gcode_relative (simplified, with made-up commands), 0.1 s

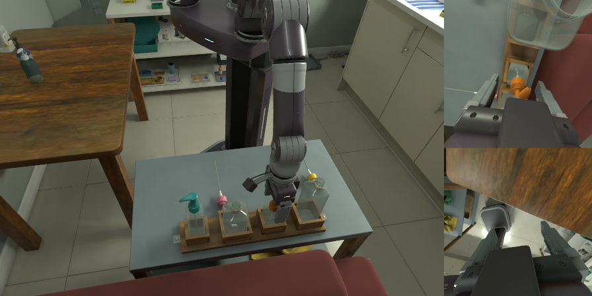R 345 -405 370, 0 0 -100, 0 -100 0, 94. L 361 573 114, 1 1 -100, 53 85 1, 79. Camera 765 790 789, -48 -51 -72, -73 68 0

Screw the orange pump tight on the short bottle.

T2 G91 G1 X0.1 Y-0.5 Z-0.3 A0.0 B0.0 C0.0 S54.0
